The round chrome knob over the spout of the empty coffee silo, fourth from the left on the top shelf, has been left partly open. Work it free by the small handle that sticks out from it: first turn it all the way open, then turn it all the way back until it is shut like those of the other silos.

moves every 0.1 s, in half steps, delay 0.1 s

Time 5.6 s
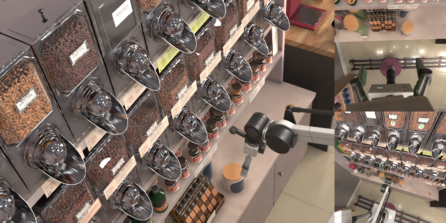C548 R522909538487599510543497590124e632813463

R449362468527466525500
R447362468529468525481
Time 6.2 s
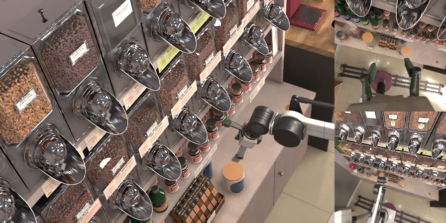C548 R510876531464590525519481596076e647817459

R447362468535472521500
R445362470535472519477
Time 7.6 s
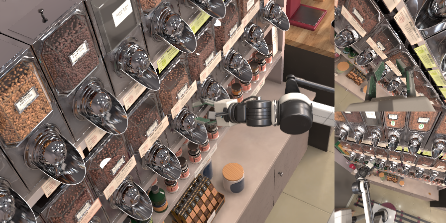C548 R479799514425542551494419559037e644815471

R435362476548490514500
R433364478550490514500
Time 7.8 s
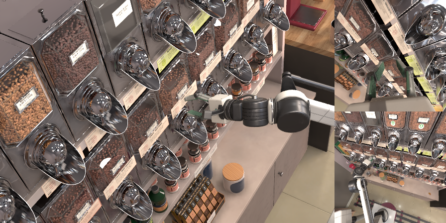C548 R474788512422534553495412548037e639814472

R429364479550492512500
R429368483548494512500
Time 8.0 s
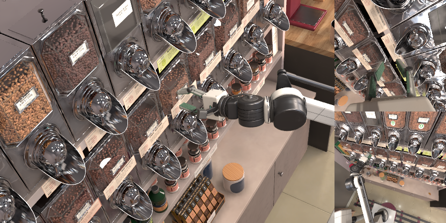C548 R469777510420524555496407536037e633813473

R430386490544496512500
R436408496536498511500
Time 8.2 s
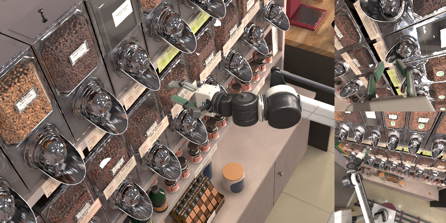C548 R462763508418513556499402521037e623812473

R450438504528498509500
R462462509520498507500
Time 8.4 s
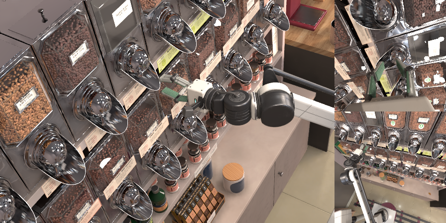C548 R457756508417506556501401511037e617812473

hold
R488492506506500502500
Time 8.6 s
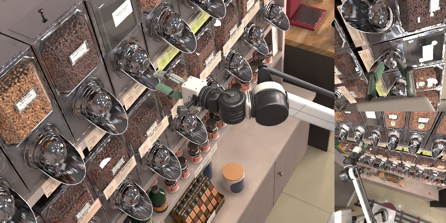C548 R455754508417502556502400507037e616812473

hold
R498500500
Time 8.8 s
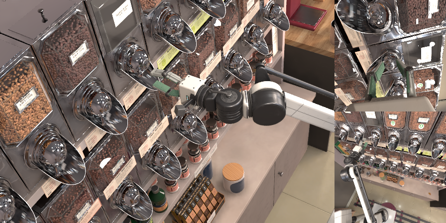C548 R453753509417501556503400505037e615812473

hold
hold
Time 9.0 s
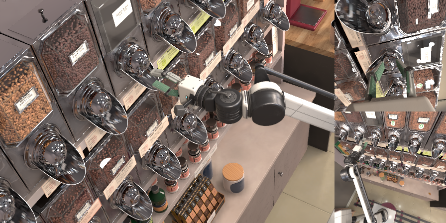C548 R453753509417500556503400505037e615812473

R490504510
R475510521
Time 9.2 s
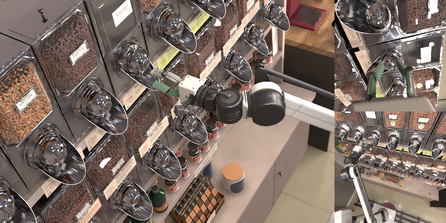C548 R453753509417500556503400505037e614812473

R459514535
R448514542502500500500
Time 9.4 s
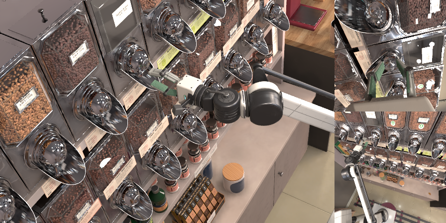C548 R450754511417500556503400505037e612812473

R449510540
R455506534
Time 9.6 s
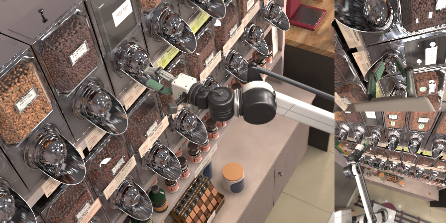C548 R447755514417500556503400504037e610812474

R467502525
R479500515500500500463
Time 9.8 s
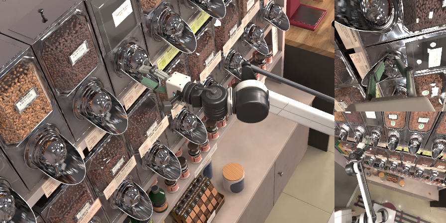C548 R443755517417500556503400504037e607812474

R488500508
R492500504
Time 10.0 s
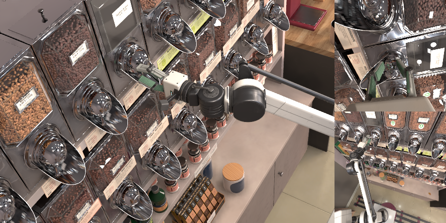C548 R442755518417500556503400504035e604812474

hold
hold
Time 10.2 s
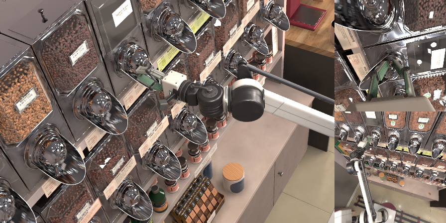C548 R441755518417500556503400504017e603812474

hold
hold
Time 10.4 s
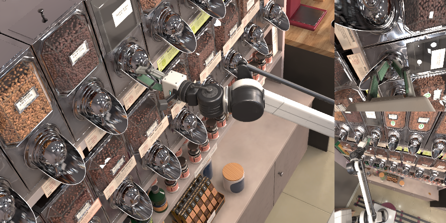C548 R441755518417500556503400504017e603812474

R500494502492500506500
R500486502484500511500
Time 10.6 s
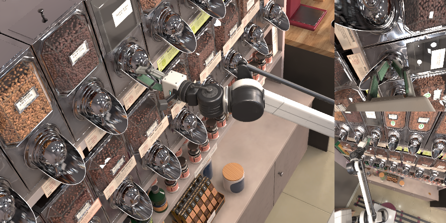C548 R441755518417500556503400504016e603812474

R502478504473500519500
R504470506465500525500
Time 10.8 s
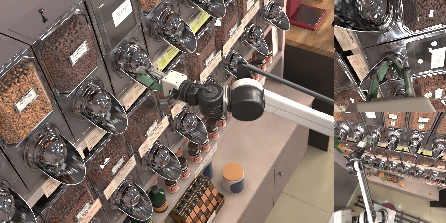C548 R441755518417500556505400508016e603812474

R506466510461500527500
R508464512461500527500
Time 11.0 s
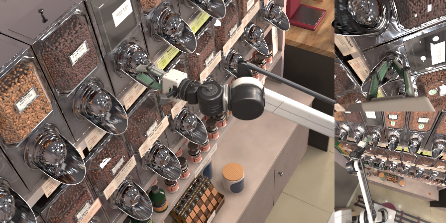C548 R441754519417500556512402518016e602813475

R507464514461500527500
R509466516463500529500
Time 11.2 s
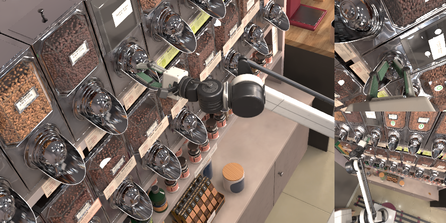C548 R441752519417501556519406530017e601813475

R509456518463500529500
R511458518465502529500
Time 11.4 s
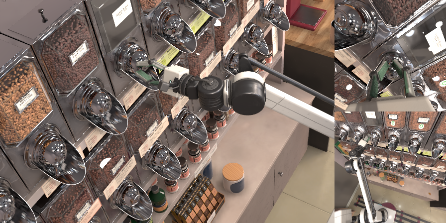C548 R442750520417501555525412541017e600813475

R511462520465502527500
R511466520467502529500
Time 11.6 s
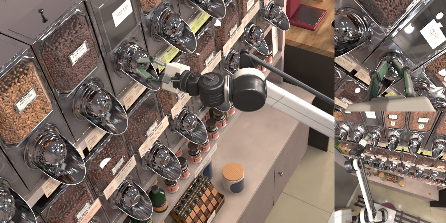C548 R443748521416503555532422553017e598813475

R513468520467502529500
R513470522469502529500
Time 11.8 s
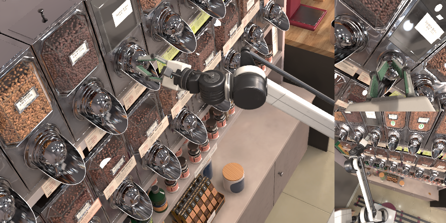C548 R443747521416503555536428559017e598813475

R513470520473504527500
R511472520477504523500
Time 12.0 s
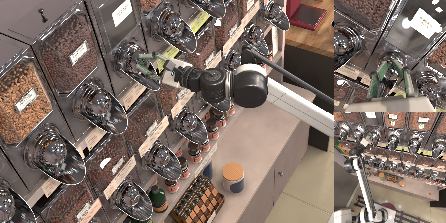C548 R444746523416503555542439567016e598813476

R509474516485504517500
hold
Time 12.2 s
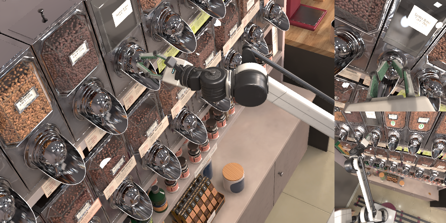C548 R444746523416503555543443569017e598813476

hold
R509474516500502510500
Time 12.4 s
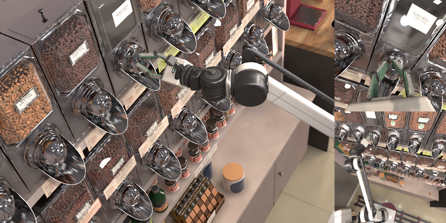C548 R444746523416503555544445571017e598813476

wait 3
R504482506510502504500
R498488498518502499500
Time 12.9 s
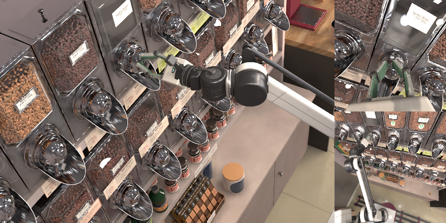C548 R444746523416504555544446571016e598813476

R490498488530502491500
R485510479541502481500
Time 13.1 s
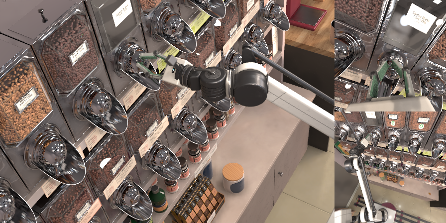C548 R444746523417503555544443570017e597813476

R481522475547500476500
R477534471549500472500
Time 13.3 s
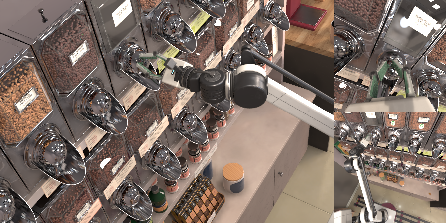C548 R444747522417501556542435563017e598813475

R479538473547498472500
R481538477543498471500
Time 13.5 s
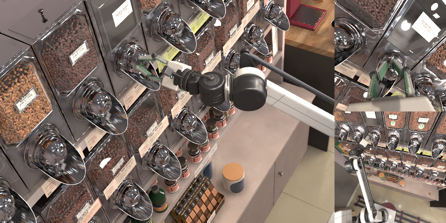C548 R443748521418499557537423552017e599813475

R485540481539498471500
R487540484537498471500
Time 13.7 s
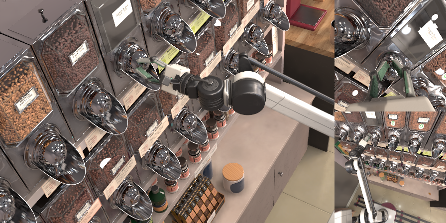C548 R442749520418498557532416544017e599813475

R490540488535498471500
R492540490535498471500
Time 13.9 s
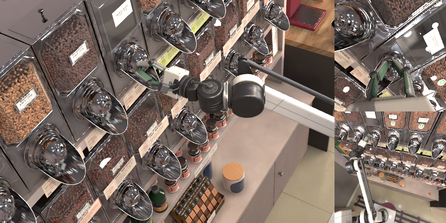C548 R441751519417497556525409533017e601813475

R494540494533500471500
R496540496533500469500
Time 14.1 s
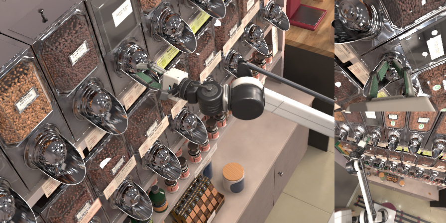C548 R441753518417497556516403519017e602812474

R498540500533500469500
R502538504533500469500
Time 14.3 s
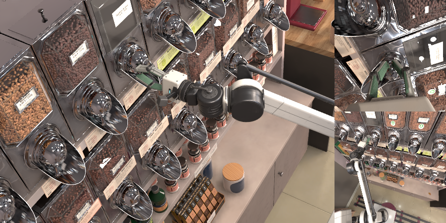C548 R441755518417497556509401508017e604812474

R504538506533500469500
R506536510533502471500
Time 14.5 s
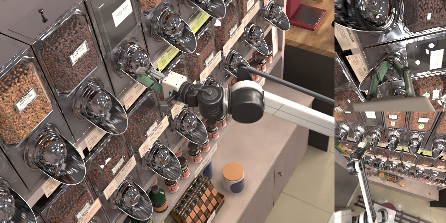C548 R441756518417497555503400499017e604812474

R508536512535502471500
R509534516535502471500
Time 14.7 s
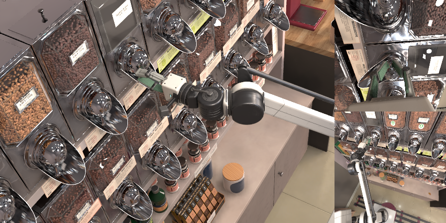C548 R441758518417497555493401485016e606812474

R511532518535502471500
R513530520533502471500
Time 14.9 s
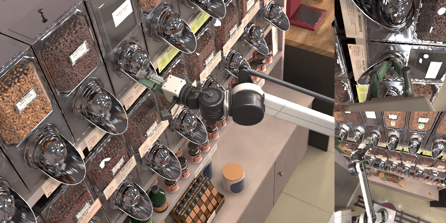C548 R441759518416497555487404476016e607812474

R513528522529504475500
R513524522525504479500
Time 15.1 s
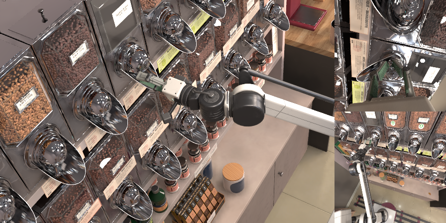C548 R441761519416498555480408465016e608812474

R513520520515504485500
hold
